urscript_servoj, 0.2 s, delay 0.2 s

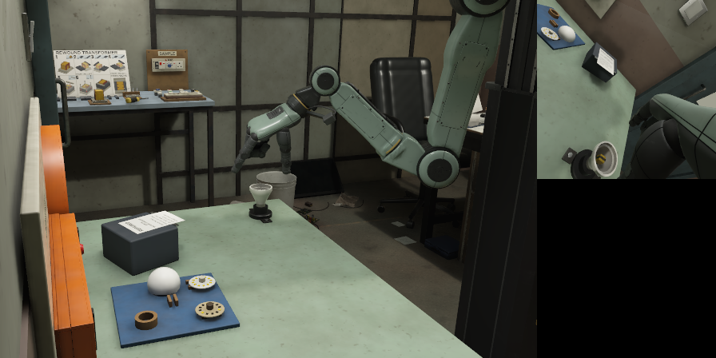R joints 20 2 130 5 -88 -25, 535 -146 129, 9 -23 -97, 100 4 8, 77, tips 20 -9 149, 20 123 149, 7 52 89, -13 49 79. Torso joints 639. Base. Camera 863 1085 490, -26 -92 -29, -96 26 2
servoj([0.3548, 0.0341, 2.2609, 0.0792, -1.5364, -0.4320])
rq_move(84)
set_thumb([0.020, -0.009, 0.149])
set_index([0.020, 0.123, 0.149])
set_middle([0.007, 0.052, 0.089])
set_ring([-0.013, 0.049, 0.079])
set_torso([0.639])
set_base([0.000, 0.000, 0.0000])

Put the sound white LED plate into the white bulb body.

servoj([0.3470, 0.0333, 2.2601, 0.0735, -1.5316, -0.4209])
rq_move(74)
set_thumb([0.020, -0.010, 0.148])
set_index([0.020, 0.125, 0.148])
set_middle([0.007, 0.052, 0.090])
set_base([0.000, 0.000, -0.0002])
